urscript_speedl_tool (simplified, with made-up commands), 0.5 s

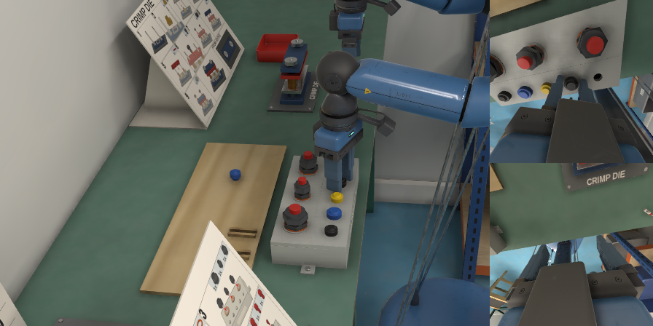R 174 727 1461, 0 100 0, 21 0 98, 94. L 111 803 1125, 0 100 0, 58 0 82, 32. Base. Camera 857, -5 55 83, 100 8 0

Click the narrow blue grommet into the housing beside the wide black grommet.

right: speedl(in_tool([0.000, 0.000, 0.000, 0.00, 0.00, 0.00]), a=5)
right: rq_move(0)
left: speedl(in_tool([0.034, -0.006, -0.084, 0.00, 0.00, -0.03]), a=5)
left: rq_move(167)
set_base([0.000, 0.000, 0.000])
